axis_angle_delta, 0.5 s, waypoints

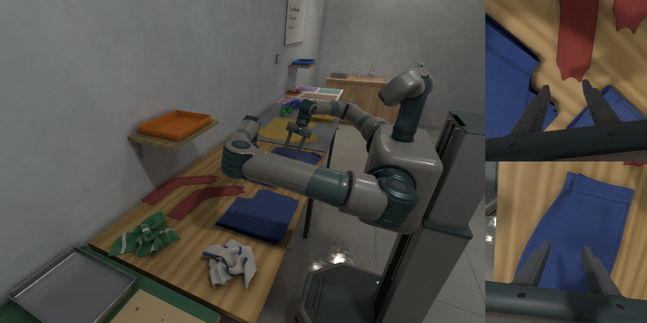R 486 -301 876, 22 15 -96, 98 0 22, 57. L 629 -27 859, 13 -1 -99, 72 -68 10, 57. Base. Camera 193 889 1479, 38 -79 -48, -90 -43 -1

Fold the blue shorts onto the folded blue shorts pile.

right position: 0.4 3.5 -0.6; rotation: 0.20 -0.02 -0.98 26.4
left position: 0.8 -3.6 -1.0; rotation: 0.21 0.24 -0.95 13.6
base: 0.0 0.0 0.0
